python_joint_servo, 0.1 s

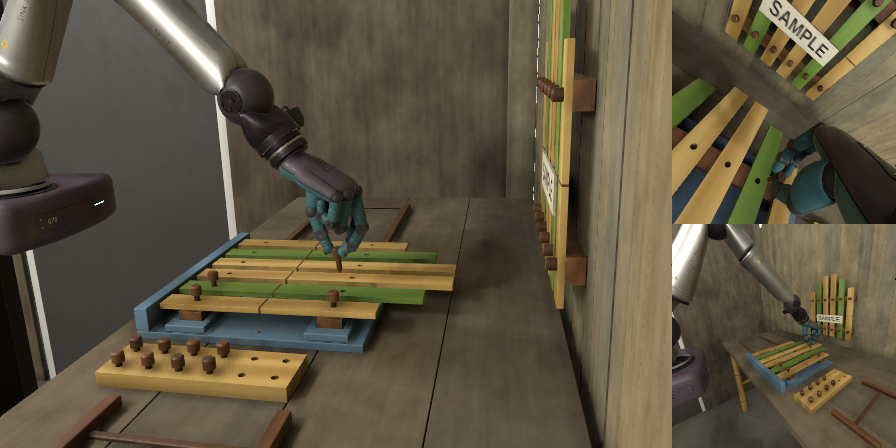R joints 6 36 0 100 6 8 -7, 621 -38 111, 0 0 -100, 100 -7 0, 8, tips 15 34 124, 23 56 125, 6 58 125, -10 43 56, -22 42 51. Torso joints 650. Base. Camera 837 -834 362, -25 93 -26, 97 25 -5
arm.servo_j([0.107, 0.621, 0.008, 1.747, 0.100, 0.131, -0.128])
arm.gripper.move(0.008)
arm.move_thumb(0.015, 0.034, 0.124)
arm.move_index(0.023, 0.056, 0.125)
arm.move_middle(0.006, 0.058, 0.125)
arm.move_ring(-0.010, 0.043, 0.056)
arm.move_little(-0.022, 0.042, 0.051)
torso.move(0.650)
base.move(0.000, 0.000, 0.000)

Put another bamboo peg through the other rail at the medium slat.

arm.servo_j([0.106, 0.649, 0.019, 1.747, 0.100, 0.100, -0.131])
arm.gripper.move(0.000)
arm.move_thumb(0.016, 0.045, 0.121)
arm.move_index(0.023, 0.050, 0.123)
arm.move_middle(0.006, 0.053, 0.123)
arm.move_little(-0.021, 0.041, 0.052)
